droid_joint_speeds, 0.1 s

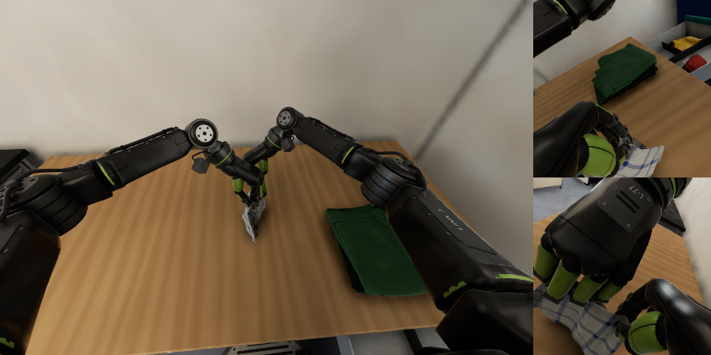R joints 74 14 -71 52 105 -77 -50, 546 -16 937, -22 2 -98, 7 100 0, 0, tips 16 47 121, 21 59 126, 5 56 125, -12 52 122, -28 53 109. L joints 78 25 -81 83 111 -70 -38, 444 5 965, -23 3 -97, 6 100 1, 0, tips 16 -47 121, 23 -59 125, 4 -56 124, -13 -53 122, -28 -55 109. Torso joints 448. Base. Head -6 46. Camera 105 -8 1418, 69 -7 -72, -10 -100 0

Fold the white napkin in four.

[-0.03, 0.08, 0.00, 0.18, -0.07, 0.15, 0.26, 1.00, 0.000, 0.000, 0.000, 0.000, 0.000, 0.000, 0.000, 0.000, 0.000, 0.000, 0.000, 0.000, 0.000, 0.000, 0.000, -0.03, 0.00, 0.03, -0.09, 0.06, -0.14, -0.24, 1.00, 0.000, 0.000, 0.000, 0.000, 0.000, 0.000, 0.000, 0.000, 0.000, 0.000, 0.000, 0.000, 0.000, 0.000, 0.000, 0.000, 0.000, 0.000, 0.00, 0.00, 0.00]
